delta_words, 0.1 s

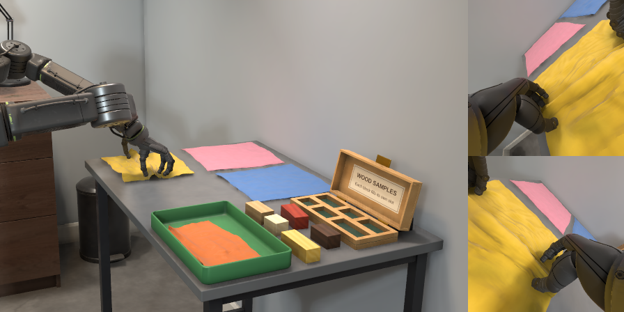R -215 600 1827, 1 100 1, 89 -1 45, 38, tips 13 11 104, 18 52 105, 4 71 105, -11 59 102, -23 61 92. L -297 600 1994, 1 100 0, -90 1 -44, 35, tips 13 -19 104, 18 -74 106, 4 -59 105, -10 -65 102, -23 -70 92. Base. Camera 1412, 0 29 96, 100 -2 0

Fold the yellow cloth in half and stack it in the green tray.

R right 1 down 4 tipaway 0 close 19t501511499i500497499m500494499r500497500l500497500 L down 3 away 1 tipaway 0 close 9t500495499i500505500m500505500r500504500l500499500 B500500500
